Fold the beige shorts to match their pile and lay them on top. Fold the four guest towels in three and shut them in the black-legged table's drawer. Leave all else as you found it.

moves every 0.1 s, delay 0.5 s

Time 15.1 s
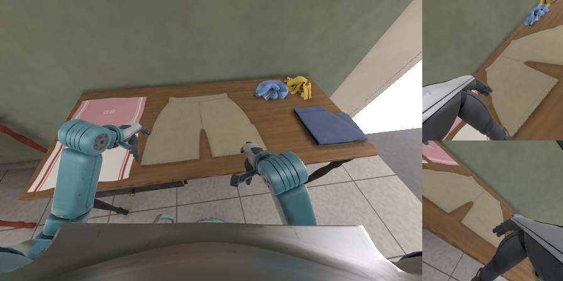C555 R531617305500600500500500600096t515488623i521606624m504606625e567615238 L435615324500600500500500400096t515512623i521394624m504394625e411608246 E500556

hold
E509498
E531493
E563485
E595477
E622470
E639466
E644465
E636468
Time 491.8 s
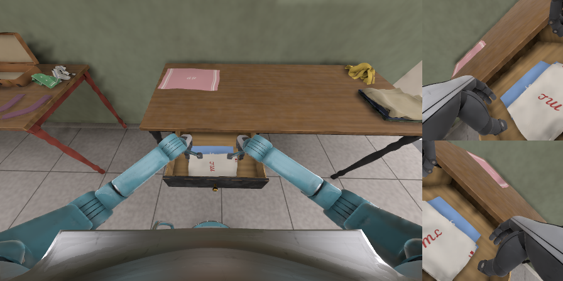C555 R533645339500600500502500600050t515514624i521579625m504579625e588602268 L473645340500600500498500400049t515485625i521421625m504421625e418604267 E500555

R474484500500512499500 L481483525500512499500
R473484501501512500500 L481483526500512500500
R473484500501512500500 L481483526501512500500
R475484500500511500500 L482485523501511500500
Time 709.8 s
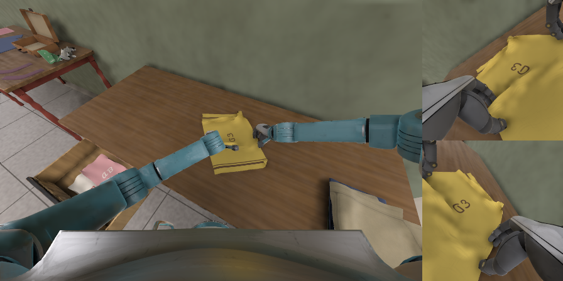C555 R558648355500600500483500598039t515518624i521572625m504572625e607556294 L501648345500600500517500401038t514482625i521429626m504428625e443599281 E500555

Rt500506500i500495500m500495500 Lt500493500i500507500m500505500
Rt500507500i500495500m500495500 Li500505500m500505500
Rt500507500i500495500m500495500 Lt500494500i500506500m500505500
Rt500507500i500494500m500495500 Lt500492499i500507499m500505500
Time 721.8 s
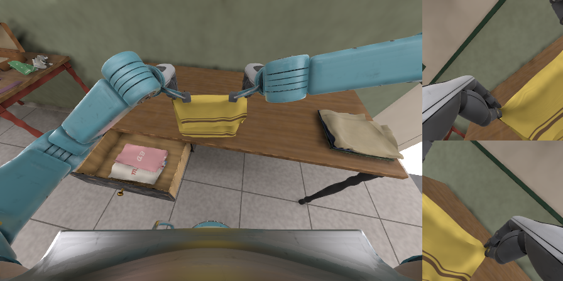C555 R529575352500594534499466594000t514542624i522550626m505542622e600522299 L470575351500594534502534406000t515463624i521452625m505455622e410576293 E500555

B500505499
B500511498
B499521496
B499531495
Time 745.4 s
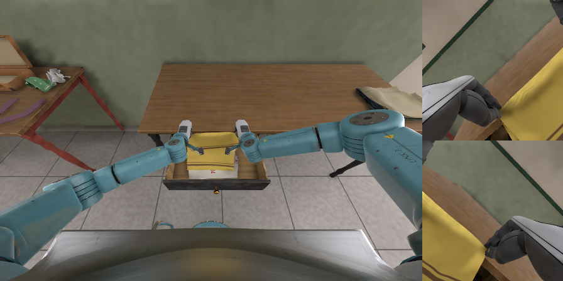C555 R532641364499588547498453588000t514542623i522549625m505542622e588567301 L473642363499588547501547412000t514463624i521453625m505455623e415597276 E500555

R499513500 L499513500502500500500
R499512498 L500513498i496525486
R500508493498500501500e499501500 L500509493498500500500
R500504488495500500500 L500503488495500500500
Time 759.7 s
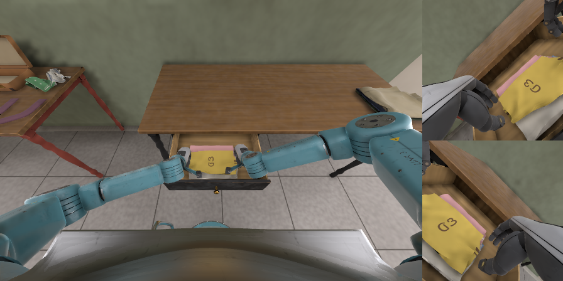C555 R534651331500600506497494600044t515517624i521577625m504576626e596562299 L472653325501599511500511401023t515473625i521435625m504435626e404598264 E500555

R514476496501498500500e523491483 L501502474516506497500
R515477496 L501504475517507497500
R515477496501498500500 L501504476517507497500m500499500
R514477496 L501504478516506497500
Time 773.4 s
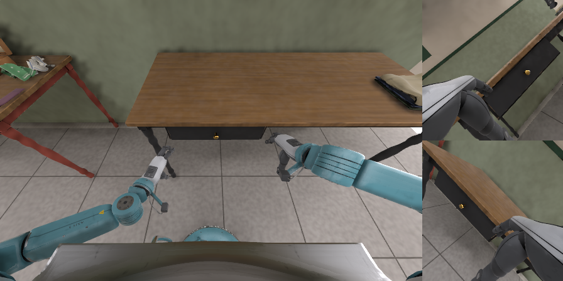C555 R557614315499599510489490599096t515488623i521606624m504606625e627571254 L457636317512582556484557419096t515512623i521394624m504394626e385590237 E500555

hold
hold
hold
hold
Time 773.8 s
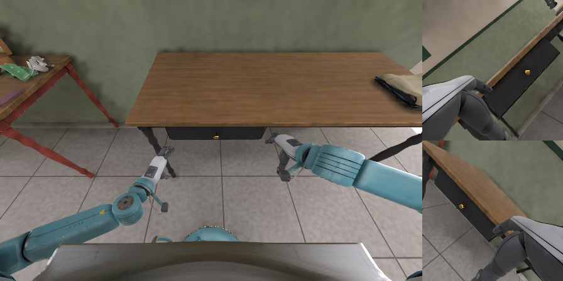C555 R557614315499599510489490599096t515488623i521606624m504606625e627571254 L457636317512582556484557420096t515512623i521394624m504394626e385590237 E500555

done
